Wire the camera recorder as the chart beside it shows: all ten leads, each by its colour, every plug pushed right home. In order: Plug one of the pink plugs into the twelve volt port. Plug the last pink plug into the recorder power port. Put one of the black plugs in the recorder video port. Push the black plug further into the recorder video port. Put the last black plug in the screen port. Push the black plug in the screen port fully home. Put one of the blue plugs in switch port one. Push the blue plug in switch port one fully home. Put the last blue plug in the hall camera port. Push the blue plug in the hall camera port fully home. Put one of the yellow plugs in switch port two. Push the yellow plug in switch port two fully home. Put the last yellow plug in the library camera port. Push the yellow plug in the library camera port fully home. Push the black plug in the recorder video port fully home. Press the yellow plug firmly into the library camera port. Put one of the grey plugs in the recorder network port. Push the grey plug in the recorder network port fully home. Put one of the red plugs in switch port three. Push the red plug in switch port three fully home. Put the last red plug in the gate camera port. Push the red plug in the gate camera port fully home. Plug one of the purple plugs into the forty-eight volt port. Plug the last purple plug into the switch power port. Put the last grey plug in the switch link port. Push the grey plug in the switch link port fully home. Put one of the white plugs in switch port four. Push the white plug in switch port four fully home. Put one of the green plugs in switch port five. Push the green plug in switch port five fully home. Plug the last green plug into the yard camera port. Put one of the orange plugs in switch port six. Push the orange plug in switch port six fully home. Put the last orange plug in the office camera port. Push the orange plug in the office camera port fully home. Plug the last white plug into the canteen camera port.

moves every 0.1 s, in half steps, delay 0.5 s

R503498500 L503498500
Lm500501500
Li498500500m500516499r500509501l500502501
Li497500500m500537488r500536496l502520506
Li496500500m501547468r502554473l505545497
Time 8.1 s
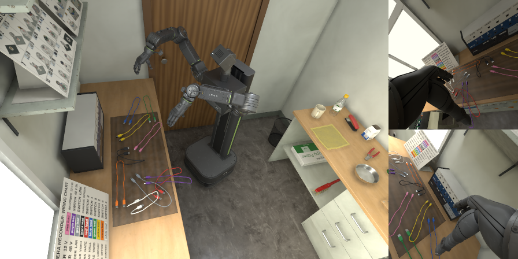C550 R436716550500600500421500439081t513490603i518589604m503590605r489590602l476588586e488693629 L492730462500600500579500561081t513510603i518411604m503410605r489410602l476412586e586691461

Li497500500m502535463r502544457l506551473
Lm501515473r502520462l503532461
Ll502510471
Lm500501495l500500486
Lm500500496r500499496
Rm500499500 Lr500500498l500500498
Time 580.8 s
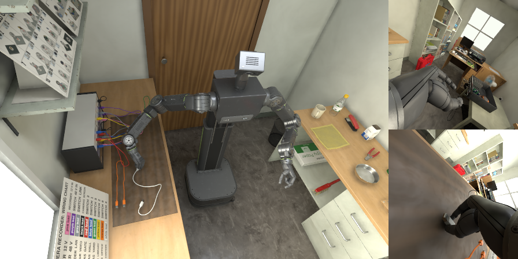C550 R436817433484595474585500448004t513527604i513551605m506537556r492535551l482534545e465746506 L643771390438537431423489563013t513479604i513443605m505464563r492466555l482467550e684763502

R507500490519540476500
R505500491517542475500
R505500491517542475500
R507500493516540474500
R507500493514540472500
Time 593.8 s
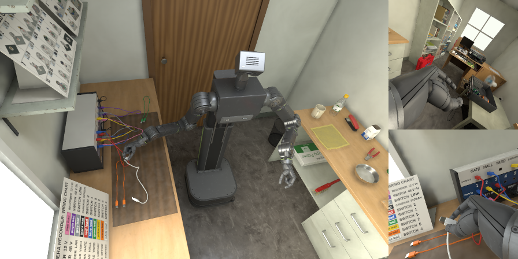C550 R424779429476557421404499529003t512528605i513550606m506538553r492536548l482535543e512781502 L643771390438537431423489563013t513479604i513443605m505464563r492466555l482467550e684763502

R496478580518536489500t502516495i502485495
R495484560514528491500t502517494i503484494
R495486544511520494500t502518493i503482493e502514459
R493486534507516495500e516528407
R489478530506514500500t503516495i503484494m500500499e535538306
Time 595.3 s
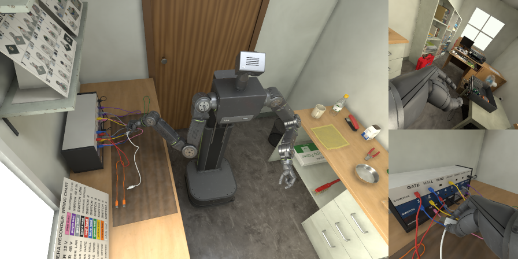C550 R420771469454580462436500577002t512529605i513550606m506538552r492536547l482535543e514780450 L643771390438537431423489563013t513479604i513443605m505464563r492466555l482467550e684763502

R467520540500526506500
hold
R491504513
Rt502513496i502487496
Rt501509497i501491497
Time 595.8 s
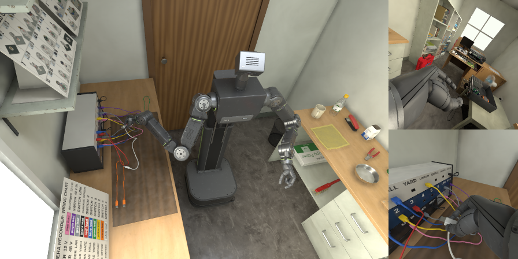C550 R409777486444580477463501593002t512529605i513550606m506538552r492536547l482535543e502771437 L643771390438537431423489563013t513479604i513443605m505464563r492466555l482467550e684763502

Rm499500501
hold
hold
hold
hold
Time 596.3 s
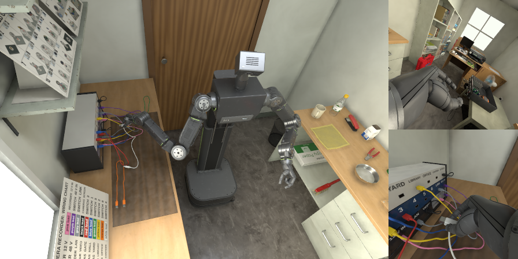C550 R407778488441579481469500595003t512529605i513550606m506538552r492536547l482535543e500770437 L643771390438537431423489563013t513479604i513443605m505464563r492466555l482467550e684763502

R500500503
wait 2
R489504503500504497500
R475508504501506493500
R451516504504512487500
R431524505503516481500
R415528504505518480500t502511497i502490497m500500501r500500501l500499501
R410528505503520479500t502512496i502488496
R414524506505516483500t502514496i502486495m501500500r500500499
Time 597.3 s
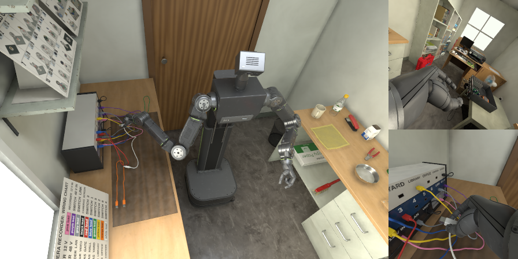C550 R406778489442579481469500595003t512528605i513550606m505538553r492536547l482535543e500770437 L643771390438537431423489563013t513479604i513443605m505464563r492466555l482467550e684763502

R424522504504512487500t502515495i502485494m500500499r500500499l500501499
R435518503t503517494i503483493
R442516502t503518494i504482493
R450512501i503482493
R456510501
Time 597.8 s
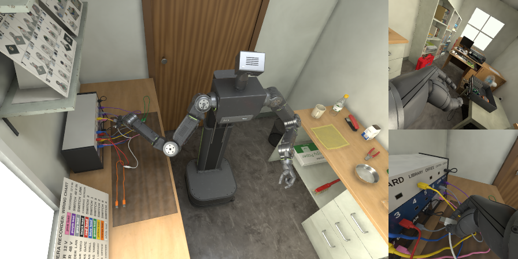C550 R393784489450586489479501598003t512529605i513550606m505537554r492536548l482534544e487763439 L643771390438537431423489563013t513479604i513443605m505464563r492466555l482467550e684763502

R465508500
R472506501
R480502501t504516494i503484494
R489500501t503511497i502489497
Rt503509497i502491497
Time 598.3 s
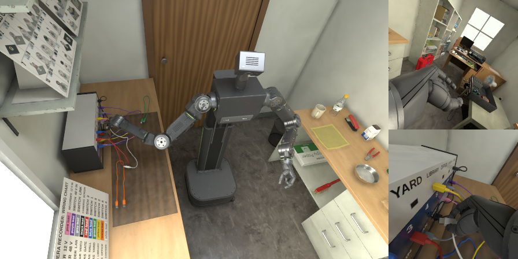C550 R379788490455589493484500599002t510529604i515550606m505537553r492536547l482535543e474756446 L643771390438537431423489563013t513479604i513443605m505464563r492466555l482467550e684763502

R499500501m500500501l500499501
Ri501490497
Rt502510497r500500501
hold
R500498503
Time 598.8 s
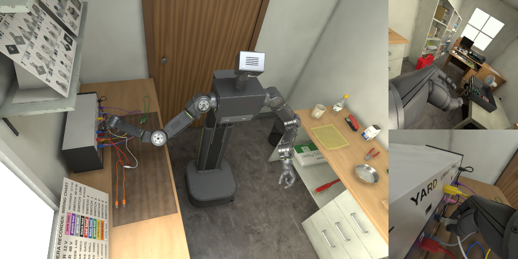C550 R374789489454589493484500599002t511529605i513550606m505537553r492536547l482535543e471755449 L643771390438537431423489563013t513479604i513443605m505464563r492466555l482467550e684763502

hold
hold
R500498503500502497500
R500498500500506494500
R496498499
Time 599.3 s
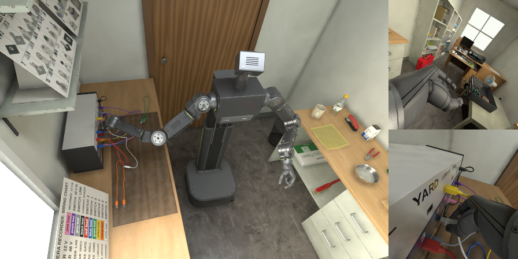C550 R374789489454589493484500599003t511529605i513550606m505537554r492536548l481534544e471755449 L643771390438537431423489563013t513479604i513443605m505464563r492466555l482467550e684763502

R493500499
R492500500t502512497i502488496
R492500500t502511497i502489496
R494498500t502512497i502487496r500500499
R494498500t503514496i502486495m500500499l500501499
R494498500t503516495i502484494
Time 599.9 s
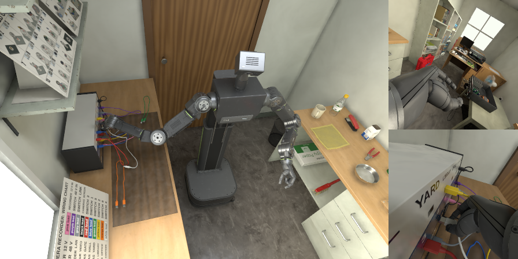C550 R374789489456589494487500599003t511529605i513550606m505537554r492536548l481534544e470754449 L643771390438537431423489563013t513479604i513443605m505464563r492466555l482467550e684763502

Rt503518494i503483493
R496500502t503519493i503481492
hold
hold
hold
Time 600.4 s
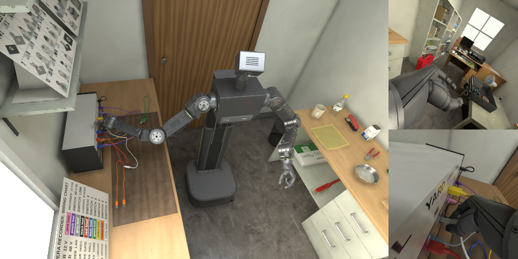C550 R372789489456590494487500599003t511529605i514550606m505537553r492536547l481535543e468753450 L643771390438537431423489563013t513479604i513443605m505464563r492466555l482467550e684763502

hold
R494500500t505526488i502472486m500500501
R493500499t507533482i505465479
R490500496t507534481
R488500495m500501499
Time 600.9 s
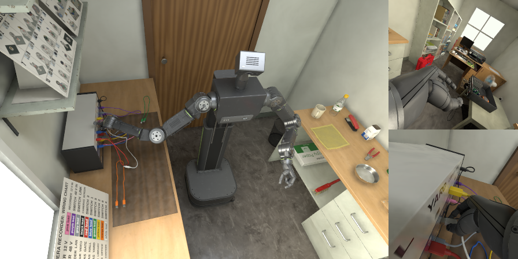C550 R372789489456589494487500599001t510530604i516550606m505537553r492536547l481535543e468752451 L643771390438537431423489563013t513479604i513443605m505464563r492466555l482467550e684763502

R487502494i507465479
R487502494
hold
R491504495
hold
hold
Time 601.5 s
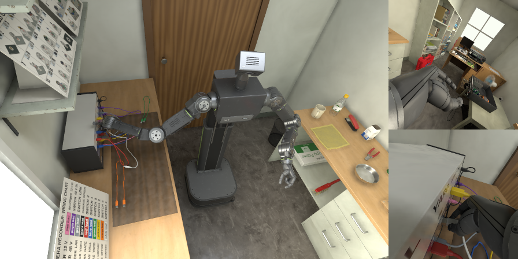C550 R371789489456589494488500599000t507532604i513551606m505538553r492536547l481535543e467752451 L643771390438537431423489563013t513479604i513443605m505464563r492466555l482467550e684763502

hold
R493502496
R490504496
R487504494
R487504491
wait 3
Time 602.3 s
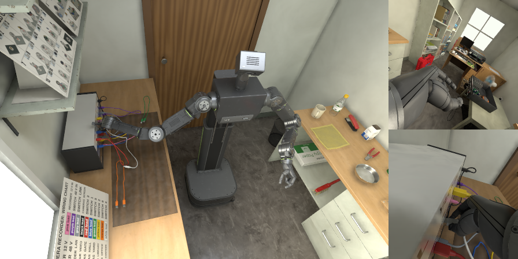C550 R370789488456589494488500599000t507533603i513552606m505538552r492536547l481535543e466751452 L643771390438537431423489563013t513479604i513443605m505464563r492466555l482467550e684763502

hold
R496502499t512525488i507466483
R500498503t511523490i506469485
R500498503t510515494i504476490m500499502r500500501l500500501
R500498503t508500500i501492497m500499503r500497503l501498504
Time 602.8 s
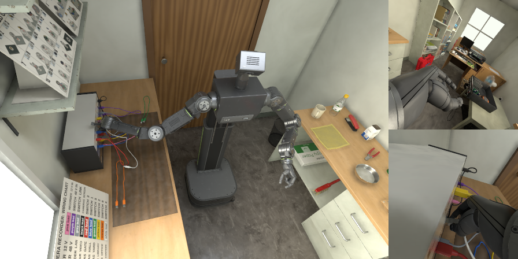C550 R369789488456590494488500599000t504534602i513552606m505538552r492536547l481535543e466750453 L643771390438537431423489563013t513479604i513443605m505464563r492466555l482467550e684763502

Rt508489502i500503499m500499508r500498507l501498504
Rt508488502i499505499m500499505l501498505
Rt505489501i499505499m500500503r500500504
Rt501495500i499504499m500500502l500500503
Rt499499500r500500501
R504498504m500500502r500500501l500500501
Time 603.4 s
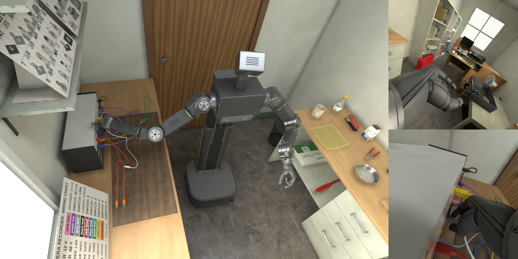C550 R369789488456590494487500599000t506533603i514553606m505537554r492535548l481535544e466751452 L643771390438537431423489562013t513479604i513443605m505464563r492466555l482467550e684763502

R516500506496500510500m500500502
R530500511494500522500
R543504515492500530500
R546504517492500533500i500499501
R536504514493500526500
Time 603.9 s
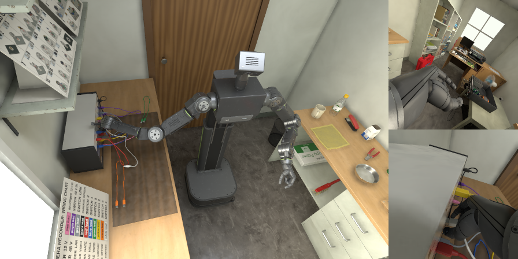C550 R369789488456590494487500599015t513520605i512558605m505537560r492534555l482533550e466751452 L642771390438537431423489562013t513479604i513443605m505464563r492466555l482467550e684763502

Ri500498501
Ri500498500
Rt500504500i500496500
Rt500506500i501493500
R501498501i501493500
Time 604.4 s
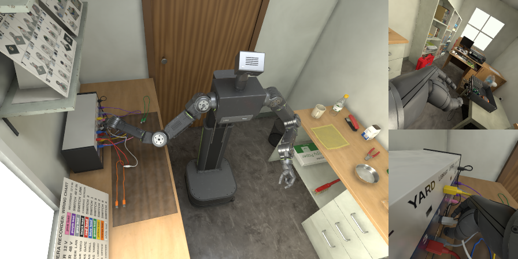C550 R375790490443582490486503599014t512521605i512559605m505536562r492534555l482533550e476759447 L643771390438537431423489562013t513479604i513443605m505464563r492466555l482467550e684763502

Rt500505500i501493500
Rt500505500i500493500
Rt500505500i500493500
Rt500505500i501492499
Rt500506500i501492498
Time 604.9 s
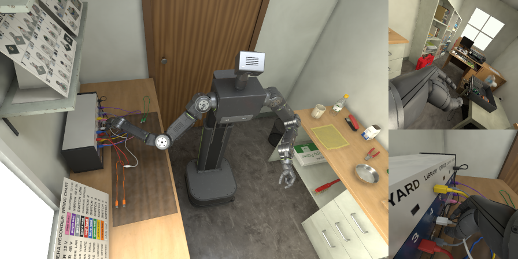C550 R376790490439579489486503599007t513525605i513553606m505537562r492534555l482533550e477760446 L642771390438537431423489563013t513479604i513443605m505464563r492466555l482467550e684763502

Rt500504499i501493498
Rt501509496i502490496m500500498r500500498l500500498
Rt502508497m500500497l501500498
R496500499r500500497
R491500495t501508498i501491497m500500497l501500498
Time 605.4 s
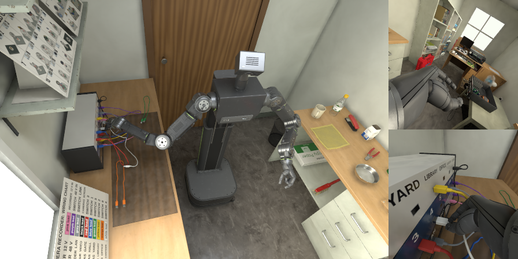C550 R376790490439579489486503599000t512531605i514545606m505537562r492534555l482533550e477760446 L643771390438537431423489563013t513479604i513443605m505464563r492466555l482467550e684763502

R488498492t502509497i502489496r500500498
R485500489t502511496i502487495m500500497r500500498l500500498
R481500488t502511496i502485494r500500498l500500498
R478504488t502513495i499485493m500500497r500500498
R481504491t504515495i501486493r500500498l500500498
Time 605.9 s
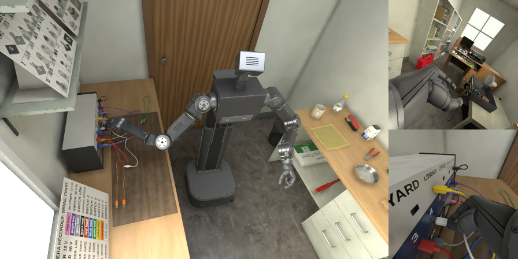C550 R376790490440579489487503599000t512534604i515542605m505537559r492534553l483533548e477760446 L643771390438537431423489563013t513479604i513443605m505464563r492466555l482467550e684763502

R486504495t506514495m500500498r500501498l500501498
R486504495m500501498
Rt507514495
Rr499501499l500501499
hold
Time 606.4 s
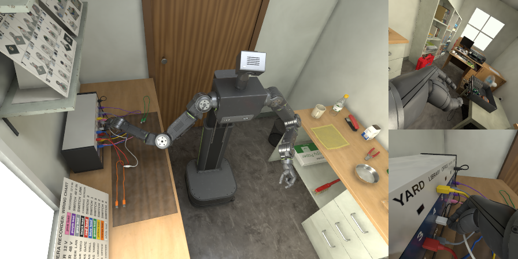C550 R375789489440579490487503599000t508536603i515537604m505537555r492533550l482533545e476759446 L643771390438537431423489563013t513479604i513443605m505464563r492466555l482467550e684763502

hold
Rr500501499
hold
hold
Rr500501500
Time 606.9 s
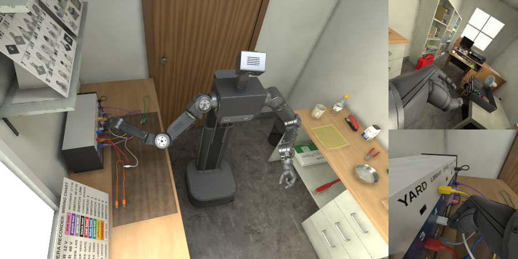C550 R375789488439579489487503599000t507538603i515538604m505538553r491535548l482535543e476758446 L643771390438537431423489563013t513479604i513443605m505464563r492466555l482467550e684763502

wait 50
R490504499
R494502500
R496502502
R499500501t507513495
Rt506507497i501493496m500500502r500499501l500500501
Rt506495500i499507500m500499506r500497503l501499505
R499500501t506487501i498518502r500498507l500499504
Rt505487502i498516502m500500505l500499505
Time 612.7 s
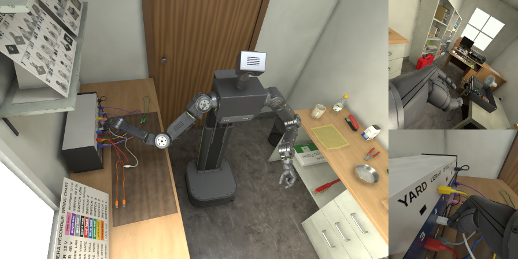C550 R375789488439579489487503599000t507538603i515538604m505538553r492536547l482535543e476759446 L643771390438537431423489563013t513479604i513443605m505464563r492466555l482467550e684763502

Rt503491501i498515502m500500502r500500504
Ri498513501m500500502l501499502
Ri498513502m500500502r500500501l500500501
R500498506i498513502r500500501l500500501
R505496507i498513502m500500502
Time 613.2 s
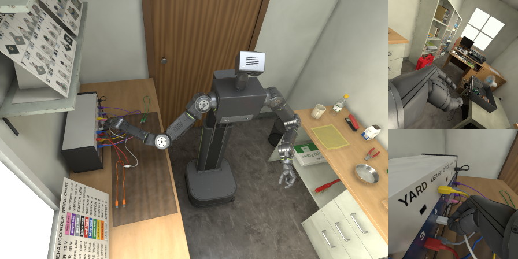C550 R375789488440579489486503599000t511529604i514545604m505537558r492534552l482534547e476759446 L643771390438537431423489562013t513479604i513443605m505464563r492466555l482467550e684763502

R510494509i498513502
R513492506i500502501
R514490505i501495500
R519488503i501493499
R521486503
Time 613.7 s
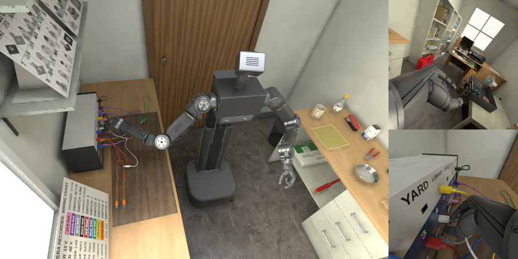C550 R375789488439579489486503599009t513523604i513554604m505537561r492534555l482533550e476759446 L643771390438537431423489562013t513479604i513443605m505464563r492466555l482467550e684763502

R529484504i500497500
R531482504
R539478505
R544474505
R551468506
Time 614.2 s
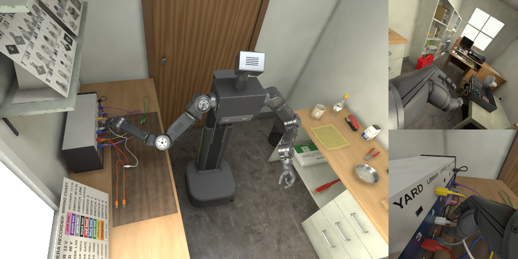C550 R377787489439579489486503599012t513523604i513558606m505537563r492534555l482533550e478759445 L642771390438537431423489563013t513479604i513443605m505464563r492466555l482467550e684763502

R557464508
R563460508
R564456509
R566450511e533510481
R569446513
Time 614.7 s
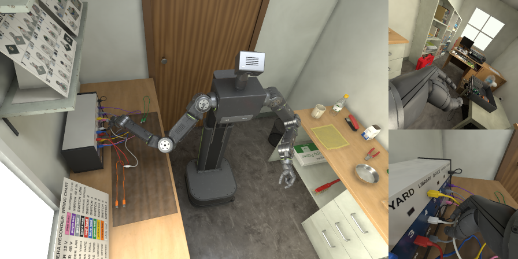C550 R384783489439579489486503599010t513523604i513555606m505537563r492534555l482533550e483761440 L643771390438537431423489562013t513479604i513443605m505464563r492466555l482467550e684763502

R569442516
R565442518
R553452516
R540464512e505488483
Re501488484
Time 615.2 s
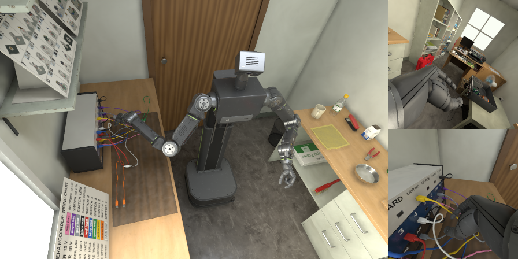C550 R396775491439579489486503599010t513523604i513555606m505537563r492534555l482533550e490763435 L643771390438537431423489562013t513479604i513443605m505464563r492466555l482467550e684763502

hold
R504496504
R502498504
hold
hold
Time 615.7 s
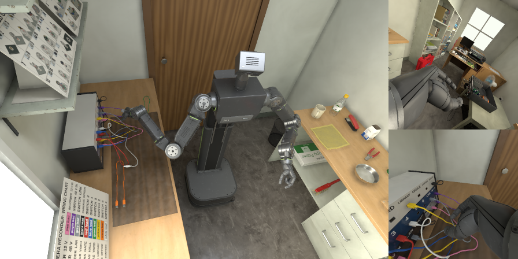C550 R407765493439579489486503599010t513523604i513555606m505537563r492534555l482533550e492762433 L643771390438537431423489562013t513479604i513443605m505464563r492466555l482467550e684763502

hold
B500500496
B500501486
B500503470
B499504455
B499505442
B499506433
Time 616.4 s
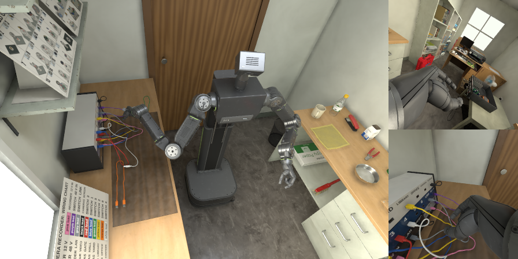C550 R408764494439579489486503599010t513523604i513555606m505537563r492534555l482533550e491761432 L643771390438537431423489563013t513479604i513443605m505464563r492466555l482467550e684763502

B500507427
B500506426
B500506429
B499506436
B499505447
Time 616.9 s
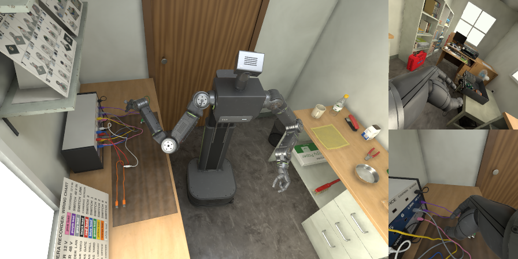C550 R410764519438579498501503600010t513523604i513555606m505537563r492534555l482533550e482761448 L627771382429537440433489573013t513479604i513443605m505464563r492466555l482467550e684763484

B500503460
B500502475
hold
hold
hold
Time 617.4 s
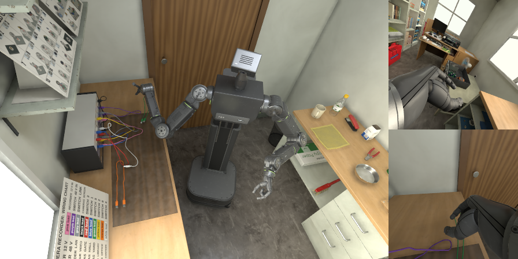C550 R422764560440579514526503597010t513523604i513555606m505537563r492534555l482533550e474761472 L598771373416537460453489588013t513479604i513443605m505464563r492466555l482467550e679763459

hold
hold
R495506493502496504500t500498500i500502500
R490514481503492508500
R475532456508484521500
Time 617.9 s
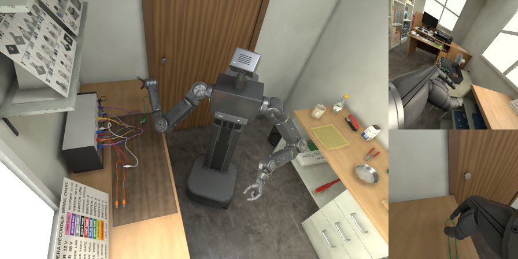C550 R427764569441579517532503595010t513523604i513555606m505537563r492534555l482533550e474761477 L590771372414537465459489590013t513479604i513443605m505464563r492466555l482467550e677763454

R462548431510474531500
R447566406512466543500
R441574395511458548500e626562468
R447576404507450546500e634574510
R462570426502442537500e632584560
R487556461498434520500e624588617
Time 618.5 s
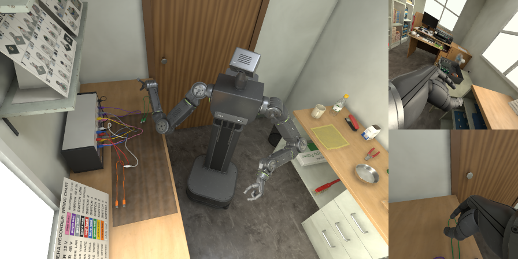C550 R424767565435575516527502596013t513521604i513557606m505537563r492534555l482533550e480764472 L590771372414537465459489590013t513479604i513443605m505464563r492466555l482467550e677763454

R508542494499428504500
R523532516502424491500
R528526525505422486500
R528522528508420485500
R528520528508420485500
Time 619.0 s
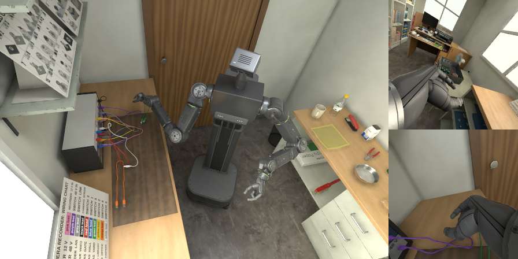C550 R413779547416554499499500600013t513521604i513557606m505537563r492534555l482533550e499775471 L590771372414537465459489590013t513479604i513443605m505464563r492466555l482467550e677763454

R528520528509420487500
R527518527511422488500
R525518526512422489500e504454633
R525518526514422491500e488452613
R522516523514426494500
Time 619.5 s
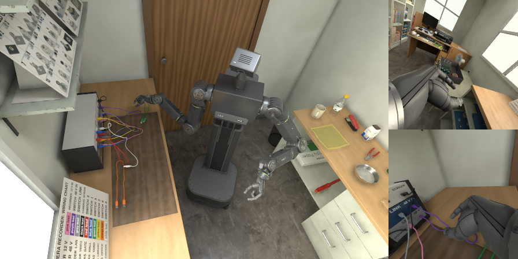C550 R416786546428557460451499587013t513521604i513557606m505537563r492534555l482533550e518786504 L591771372414537465459489590013t513479604i513443605m505464563r492466555l482467550e677763454

R521518519512432495500e475450588
R516522515511444497500e480452576
R513530512508456497500e488456564
R510542509507470498500e491468546
R507550507504482498500e491482525
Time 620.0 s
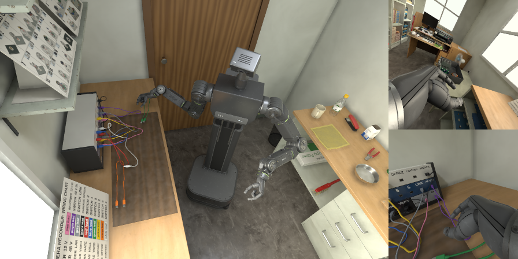C550 R423792551466566433411500545013t513521604i513557606m505537563r492534555l482533550e522778538 L591771372414537465459489590013t513479604i513443605m505464563r492466555l482467550e677763454

R504548504
R501540501
R500524500
hold
R501504499
